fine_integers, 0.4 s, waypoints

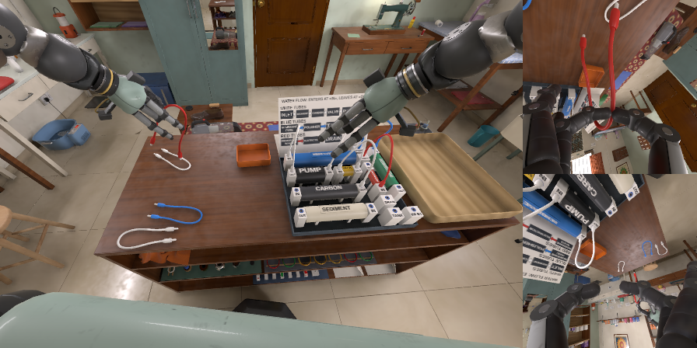R 543 -141 1180, 21 57 -79, -90 42 7, 25, tips 0 -22 129, 23 103 129, 0 20 130, -23 103 129. L 601 338 1155, 54 -31 -78, 77 56 31, 0, tips 0 12 130, 23 -77 145, 0 -6 131, -23 -78 145. Base. Head 6 50. Camera 130 8 1474, 63 6 -77, 10 -100 0
54293,-14129,117975,-13583,21879,5440,2478,0,-2205,12902,2303,10291,12874,0,2042,13041,-2303,10299,12879,60134,33840,115487,12265,21390,55,0,0,1202,12960,2303,-7714,14517,0,-564,13147,-2303,-7775,14543,0,0,0,975,8811

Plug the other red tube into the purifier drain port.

54315,-14123,117962,-13584,21887,5429,2438,0,-2222,12876,2303,10314,12883,0,2084,13096,-2303,10300,12833,58976,26577,123836,10707,18464,-3657,0,0,304,12414,2303,-7722,14509,0,821,12165,-2303,-7850,14470,4,-12,-2,975,8811
